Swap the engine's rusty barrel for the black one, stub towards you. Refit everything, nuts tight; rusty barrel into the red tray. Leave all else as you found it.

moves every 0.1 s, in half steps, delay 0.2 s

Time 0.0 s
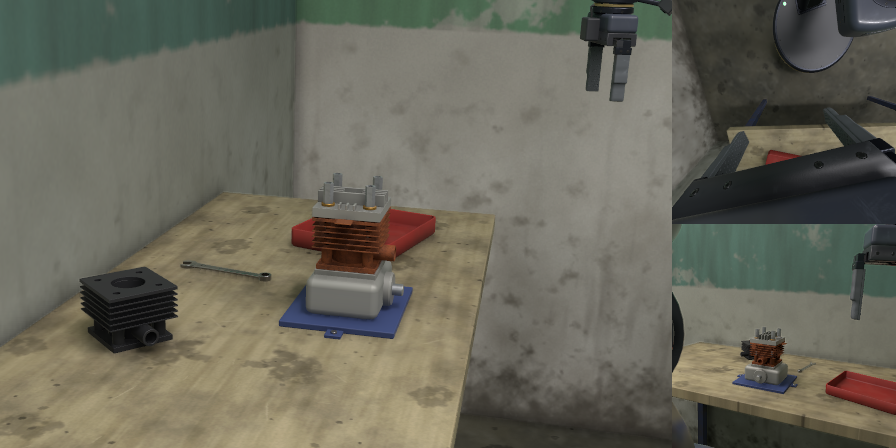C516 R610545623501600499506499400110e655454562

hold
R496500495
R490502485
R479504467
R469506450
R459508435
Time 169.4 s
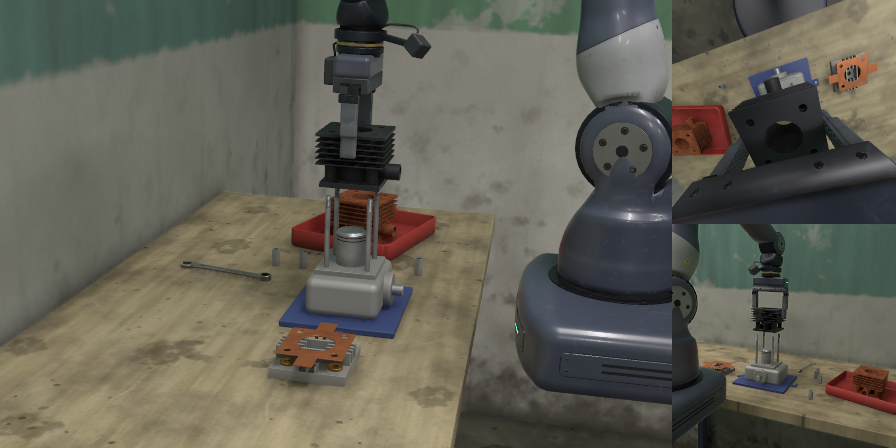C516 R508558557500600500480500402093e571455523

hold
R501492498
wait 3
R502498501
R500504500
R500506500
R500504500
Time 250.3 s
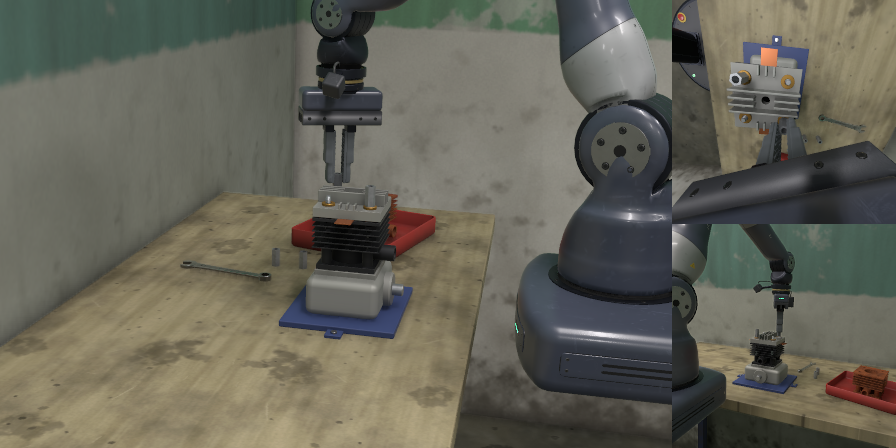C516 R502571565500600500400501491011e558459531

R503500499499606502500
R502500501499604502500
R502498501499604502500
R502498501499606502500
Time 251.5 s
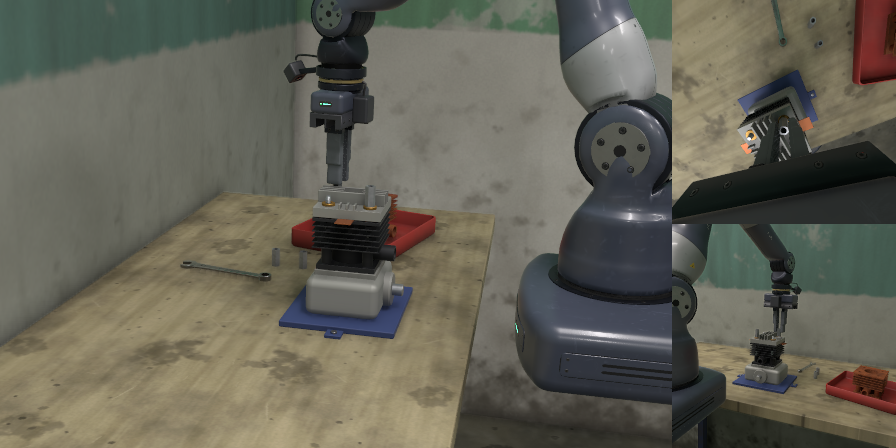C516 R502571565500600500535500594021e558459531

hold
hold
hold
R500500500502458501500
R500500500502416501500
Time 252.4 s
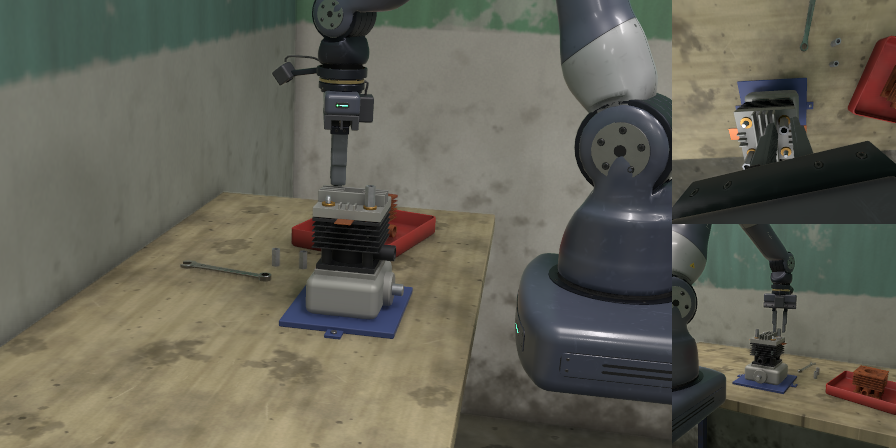C516 R502571565500600500487500599021e558459531

R500500500500400500500
R501498498500400500500
R501498498500400500500
R502500501500398500500
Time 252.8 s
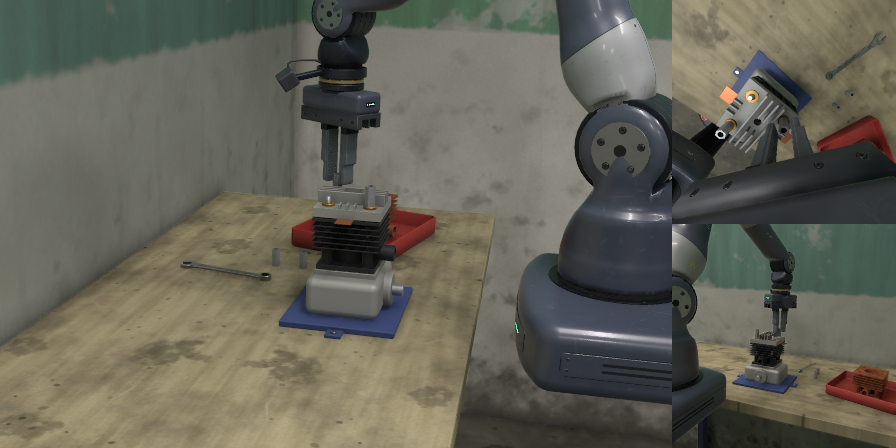C516 R502571565500600500422500562021e558459531

R502500501500400500500
R500500500502402501500
R500498500503398499500
R503498499501400498500
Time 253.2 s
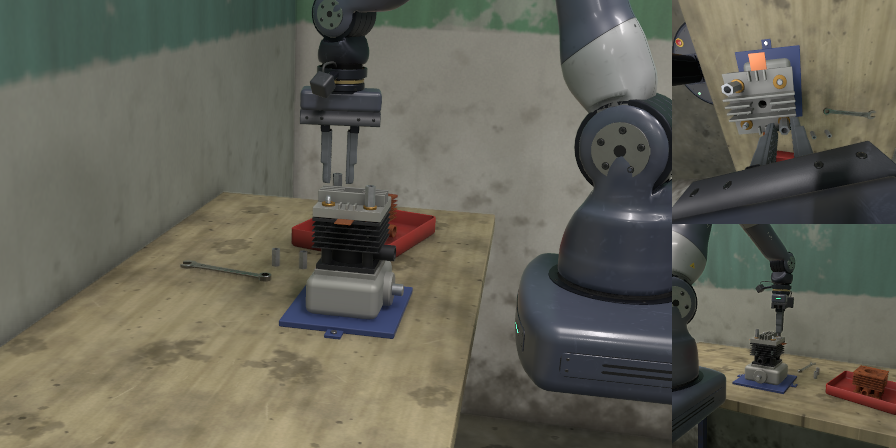C516 R502571565500600500400500491021e558459531

R502500501500400500500
R502500501500398500500
R500500500501400498500
R500498500501400498500
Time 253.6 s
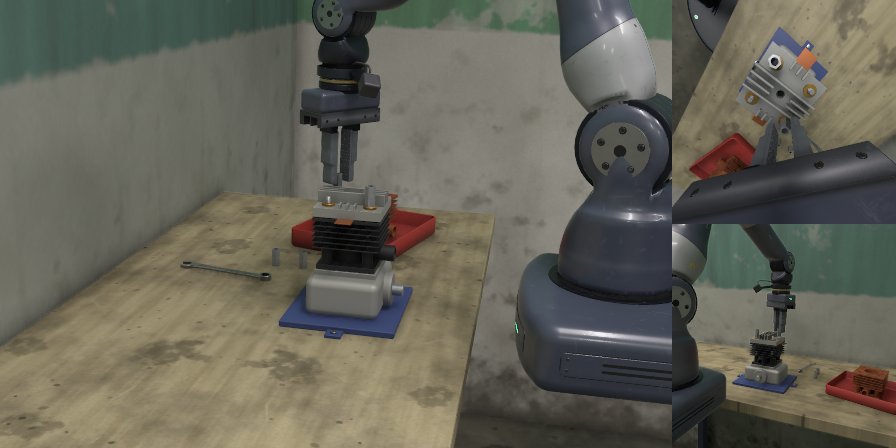C516 R502571565500600500434500425021e558459531

R500498500500400500500
R503500499500400500500
R503500499502400501500
R500498500502406501500
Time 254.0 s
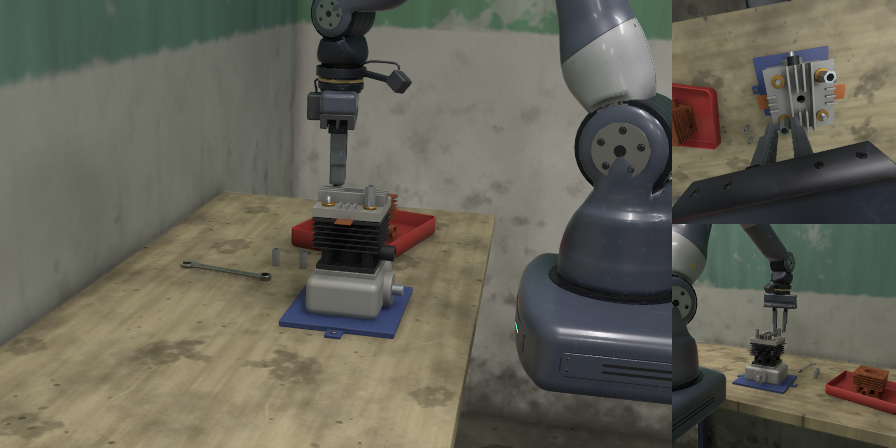C516 R502571565500600500504500400021e558459531

R500498500500442500500
R500500500500478500500
hold
R503500499500500500479
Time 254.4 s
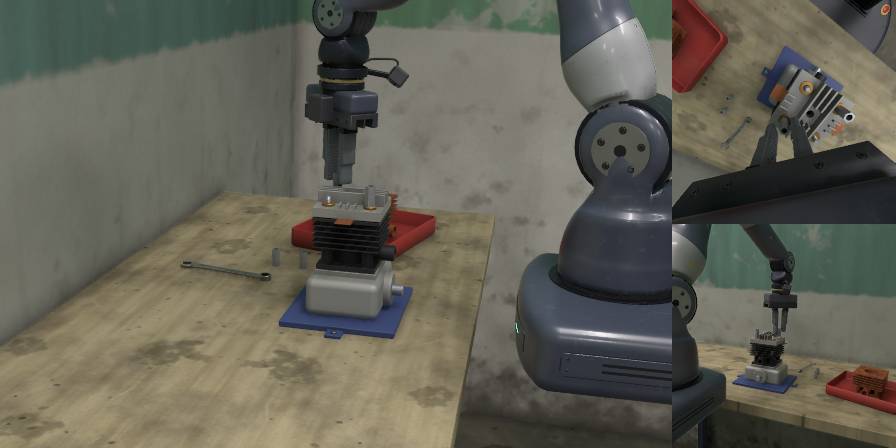C516 R502571565500600500562500421021e558459531

hold
hold
hold
R500498500500508500500
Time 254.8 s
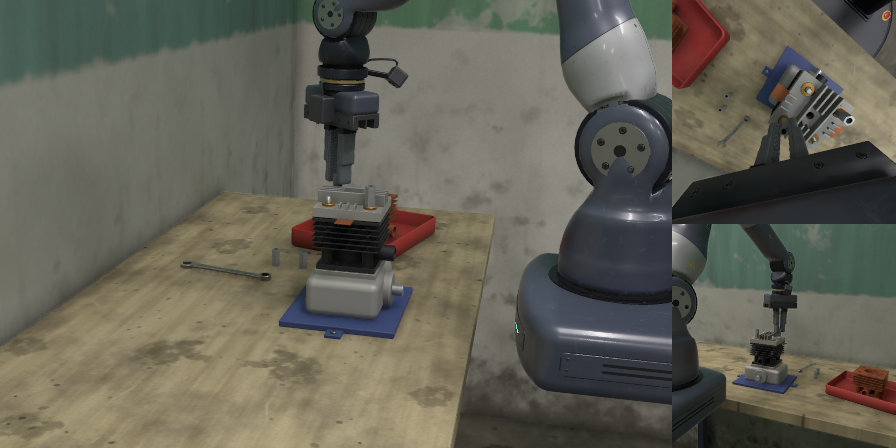C516 R502571565500600500563500423012e558459531

R500498500500542500500
R500498500500578500500
R500498500500596500500
R500498500500600500500
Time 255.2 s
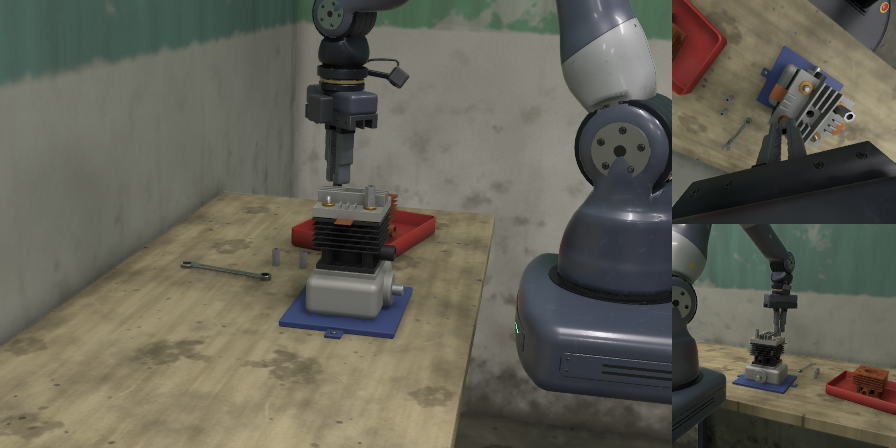C516 R502571565500600500553500415011e558459531

R500498500499600502500
R502500501499600502500
R502500501499600502500
R502500501500600500500
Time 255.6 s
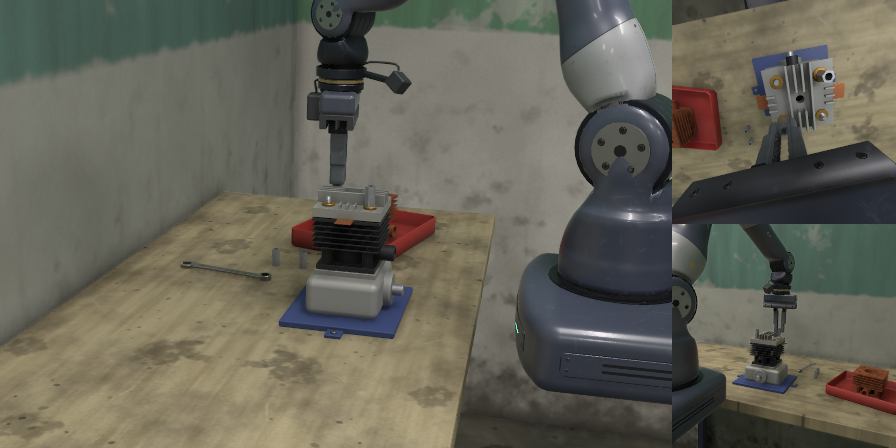C516 R502571565500600500483500401013e558459531

R502500501500602500500
R502500501500600500500
R502500501499598502500
R502500501499600502500
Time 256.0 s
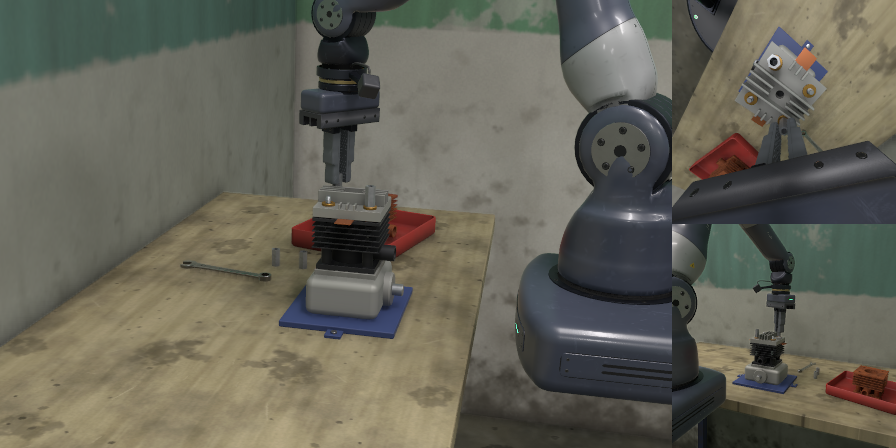C516 R502571565500600500415500447012e558459531

R502500501497602501500
R503500499497598501500
R503500499500584500500
R502500501500566500500
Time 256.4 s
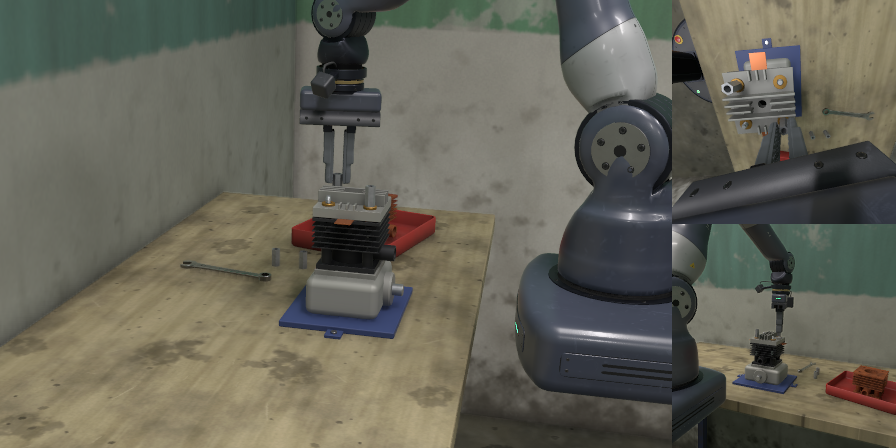C516 R502571565500600500400500508013e558459531

R502500501500550500500
R503500499500538500500
R501500498500522500500
hold
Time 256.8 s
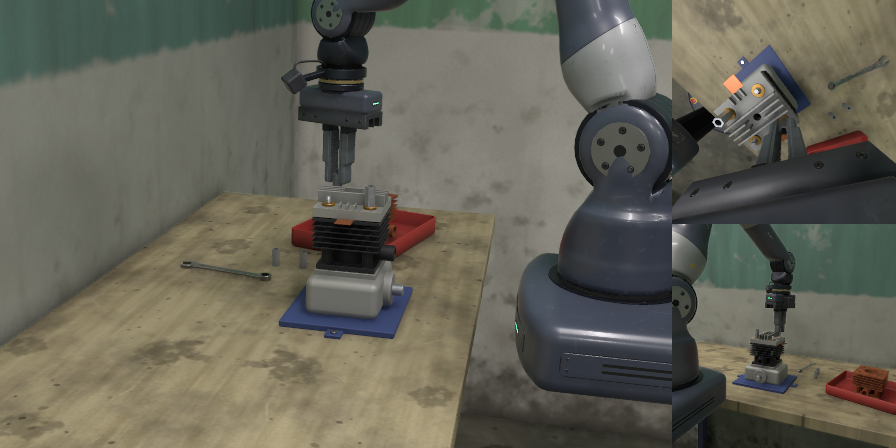C516 R502571565500600500417501556012e558460532

hold
R500500500500504500514
hold
hold
